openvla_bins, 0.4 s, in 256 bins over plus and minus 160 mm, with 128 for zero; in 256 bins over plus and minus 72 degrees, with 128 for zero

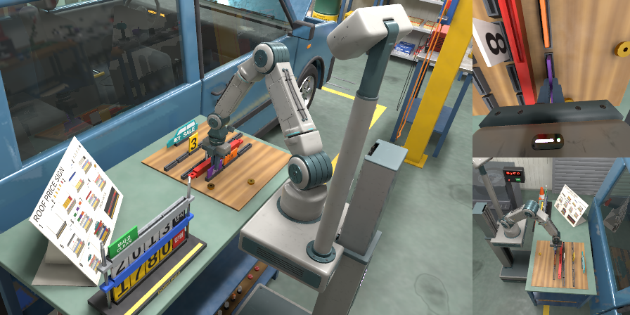R -88 36 1723, -9 82 56, 84 37 -41, 5. Base. Camera 1905, 9 -82 -56

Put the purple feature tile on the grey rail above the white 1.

129 113 114 128 128 128 0 128 128 128
